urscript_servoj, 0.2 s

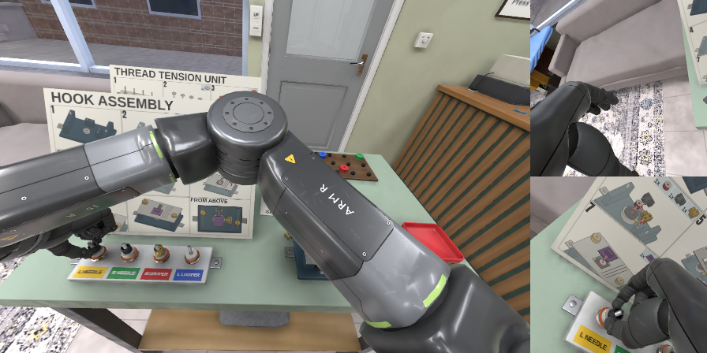R joints 115 -11 -96 84 -106 102 -61, 470 125 52, 1 0 -100, 89 -46 1, 3, tips 15 34 124, 16 60 125, 7 44 69, -10 40 62, -21 40 56. L joints 132 68 -67 100 92 -109 33, 419 370 312, 0 0 -100, -100 0 0, 96, tips 15 12 123, 21 -106 124, 4 -106 125, -13 -107 122, -28 -104 102. Torso joints 184. Base. Head -29 32. Camera 153 -40 415, 65 -41 -64, -48 -87 8
servoj([2.0121, -0.1857, -1.6818, 1.4663, -1.8442, 1.7729, -1.0621]) # right
rq_move(246) # right
set_thumb([0.015, 0.034, 0.124]) # right
set_index([0.016, 0.060, 0.125]) # right
set_middle([0.007, 0.044, 0.069]) # right
set_ring([-0.010, 0.040, 0.062]) # right
set_little([-0.021, 0.040, 0.056]) # right
servoj([2.3029, 1.1788, -1.1684, 1.7479, 1.6003, -1.9056, 0.5679]) # left
rq_move(0) # left
set_thumb([0.015, 0.012, 0.123]) # left
set_index([0.021, -0.106, 0.124]) # left
set_middle([0.004, -0.106, 0.125]) # left
set_ring([-0.013, -0.107, 0.122]) # left
set_little([-0.028, -0.104, 0.102]) # left
set_torso([0.184])
set_base([0.000, 0.000, 0.0000])
set_head([-0.5051, 0.5597])

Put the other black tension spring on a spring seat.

rq_move(253) # right
set_thumb([0.015, 0.035, 0.124]) # right
set_middle([0.007, 0.044, 0.070]) # right
set_base([0.000, 0.000, -0.0001])
set_head([-0.5040, 0.5599])
